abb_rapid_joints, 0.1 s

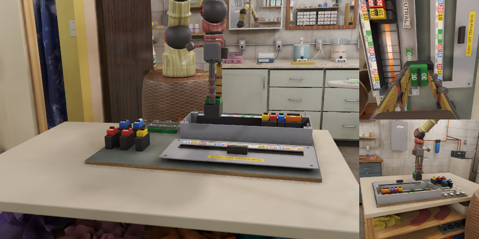R joints -3 20 26 84 -1 49 -63, 646 37 168, 0 -1 -100, 92 -39 1, 39. Torso joints 277. Camera 1852 -234 410, -96 12 -25, 13 99 -3
MoveAbsJ [-3.5,20.2,25.7,84.4,-0.5,49.2,-63.4], vmax, fine, tool0;
g_MoveTo 39.1;
Set_torso [277.1];

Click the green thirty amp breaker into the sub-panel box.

MoveAbsJ [-9.4,17.4,26.8,87.6,0.0,48.0,-57.9], vmax, fine, tool0;
g_MoveTo 29.8;
